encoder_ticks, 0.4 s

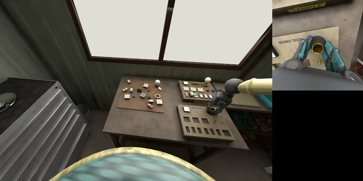R joints 139 54 13 112 106 51 56, 638 -458 76, 1 0 -100, -38 -93 0, 43. Torso joints 640. Base. Camera 130 13 691, 70 12 -71, 17 -99 0
3634,2662,2195,3326,3258,2626,2683,43,640,0,0,2048

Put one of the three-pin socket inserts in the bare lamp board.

3649,2663,2196,3328,3267,2639,2679,43,640,0,0,2048
